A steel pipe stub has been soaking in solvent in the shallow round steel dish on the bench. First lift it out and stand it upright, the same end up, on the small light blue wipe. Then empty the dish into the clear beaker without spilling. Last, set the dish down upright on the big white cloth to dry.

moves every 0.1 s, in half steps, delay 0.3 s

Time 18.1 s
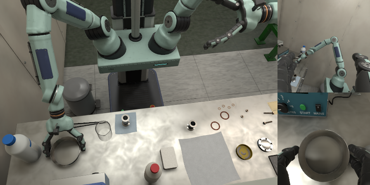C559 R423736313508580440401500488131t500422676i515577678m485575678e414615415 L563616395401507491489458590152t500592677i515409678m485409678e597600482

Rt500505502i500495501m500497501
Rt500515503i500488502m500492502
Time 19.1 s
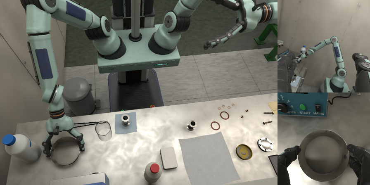C559 R423736313508580440401500488124t500425677i515574678m485569678e414615415 L563616395401507491489458590152t500592677i515409678m485409678e597600482

R505438507500492500500e468488548
R508428515500488500500
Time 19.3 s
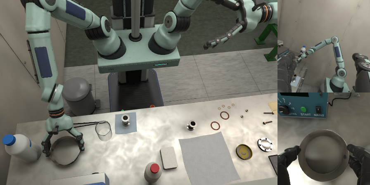C559 R423733313508580440401500487124t500425677i515574678m485569678e413614417 L563616395401507491489458590152t500592677i515409678m485409678e597600482

R511426526500486500500
R518434535500480500500
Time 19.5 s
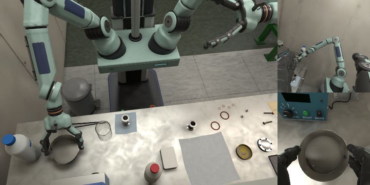C559 R423728313508580440401500486124t500425677i515574678m485569678e411613421 L563616395401507491489458590152t500592677i515409678m485409678e597600482

R525448543500476498500e491482555
R526466550500472498500e500482548
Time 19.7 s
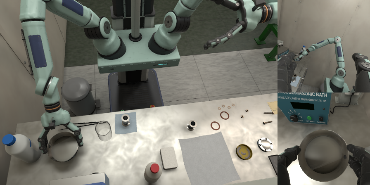C559 R424721315511580441402500482124t500425677i515574678m485569678e407611426 L563616395401507491489458590152t500592677i515409678m485409678e597600482

R529482554500470500500
R531494556500472500500
